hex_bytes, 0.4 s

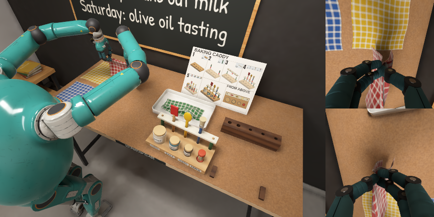R -168 641 982, 12 97 21, -44 24 -86, 0, tips 0 -9 143, 12 4 141, -12 0 146. L -343 641 1075, 12 97 21, 46 -24 86, 0, tips 0 5 142, 12 -4 144, -12 -1 146. Base. Camera 828, 0 71 70, 100 0 0

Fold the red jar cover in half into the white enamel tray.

800800800800800800FFF800800800800800800800800800800800800800800800FF38008008008008008008008008008286EE800
